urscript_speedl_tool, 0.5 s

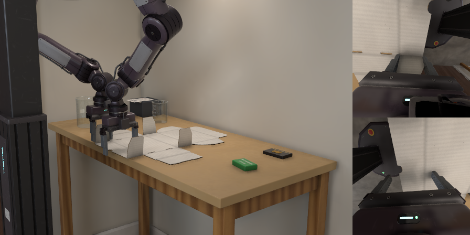R -194 439 1528, 4 100 3, 79 -5 61, 110. L -277 428 1640, -4 100 -3, -78 -4 -62, 60. Base. Camera 450, 0 21 98, 100 0 0

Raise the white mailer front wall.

speedl(in_tool([-0.001, 0.001, 0.000, 0.00, 0.00, 0.00]), a=5) # right
rq_move(0) # right
speedl(in_tool([-0.001, -0.025, -0.026, -0.93, -0.01, 0.00]), a=5) # left
rq_move(64) # left
set_base([0.000, 0.000, 0.000])
